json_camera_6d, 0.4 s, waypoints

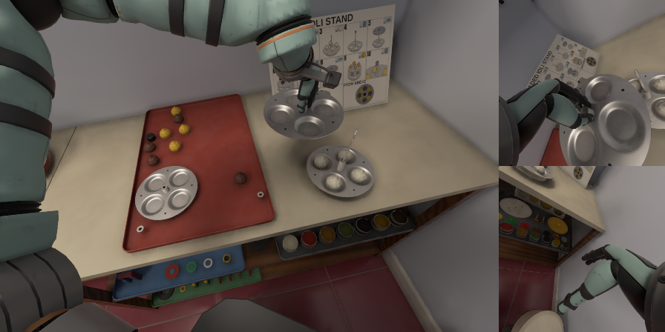R 488 276 289, -1 64 77, 38 -71 59, 81, tips 13 -10 103, 18 89 104, 3 90 105. L 120 -135 454, 9 60 79, -51 71 -48, 10, tips 13 -27 105, 21 -48 106, 5 -51 105. Base. Head 22 41. Camera 507, -8 -61 -79
{"right": {"position": [0.488, 0.276, 0.289], "rotation": [-0.923, -0.300, 0.241, 0.384, -0.708, 0.592], "gripper": 0.081, "thumb": [0.013, -0.010, 0.103], "index": [0.018, 0.089, 0.104], "middle": [0.003, 0.090, 0.105]}, "left": {"position": [0.120, -0.135, 0.454], "rotation": [0.855, 0.360, -0.373, -0.510, 0.712, -0.483], "gripper": 0.010, "thumb": [0.013, -0.027, 0.105], "index": [0.021, -0.048, 0.106], "middle": [0.005, -0.051, 0.105]}, "base": [0.000, 0.000, 0.000], "head": [0.381, 0.720]}

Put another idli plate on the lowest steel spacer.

{"right": {"position": [0.488, 0.276, 0.289], "rotation": [-0.923, -0.300, 0.241, 0.384, -0.708, 0.592], "gripper": 0.081, "thumb": [0.013, -0.010, 0.103], "index": [0.018, 0.089, 0.104], "middle": [0.003, 0.090, 0.105]}, "left": {"position": [0.127, -0.132, 0.452], "rotation": [0.860, 0.354, -0.368, -0.502, 0.714, -0.487], "gripper": 0.000, "thumb": [0.013, -0.036, 0.102], "index": [0.019, -0.042, 0.104], "middle": [0.005, -0.046, 0.103]}, "base": [0.000, 0.000, 0.000], "head": [0.381, 0.720]}
